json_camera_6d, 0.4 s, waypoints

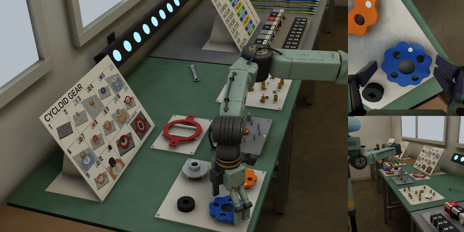R 146 243 1304, 6 85 52, 49 43 -76, 111. Base. Camera 912, -6 -85 -52
{"arm": {"position": [0.146, 0.243, 1.304], "rotation": [0.870, -0.302, 0.391, 0.490, 0.429, -0.759], "gripper": 0.111}, "base": [0.000, 0.000, 0.000]}

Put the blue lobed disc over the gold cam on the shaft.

{"arm": {"position": [0.146, 0.243, 1.304], "rotation": [0.870, -0.301, 0.391, 0.490, 0.429, -0.759], "gripper": 0.092}, "base": [0.000, 0.000, 0.000]}
